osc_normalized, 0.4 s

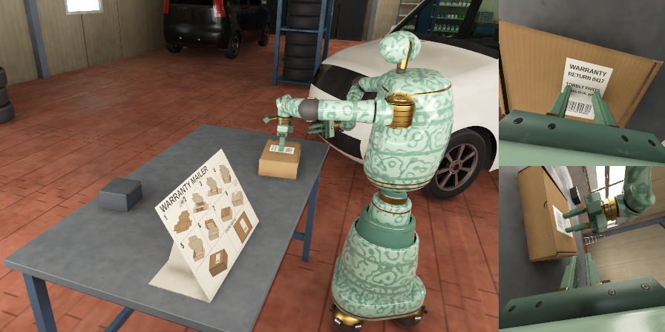R 432 -125 945, 81 57 -13, 15 2 99, 13. L 536 24 892, 0 0 -100, 14 -99 0, 40. Base. Camera 174 1667 1571, 27 -86 -43, -95 -32 4

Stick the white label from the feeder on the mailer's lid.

[0.014, -0.079, 0.016, 0.000, 0.000, 0.000, 0.76, -0.012, 0.000, 0.019, 0.000, 0.000, 0.000, 0.27, 0.000, 0.000, 0.000]
